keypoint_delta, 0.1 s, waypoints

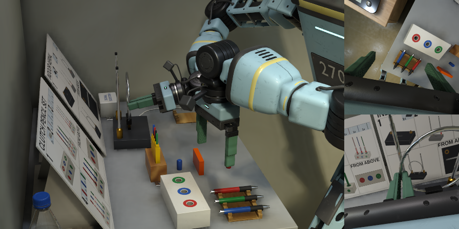R -116 657 1533, -97 23 -11, -12 -1 99, 6. L 94 584 1118, 0 100 0, -45 0 89, 110. Base. Camera 795, 0 41 91, 100 0 0

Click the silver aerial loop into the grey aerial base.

R501509500501503506502503495 L500500500 B500500500
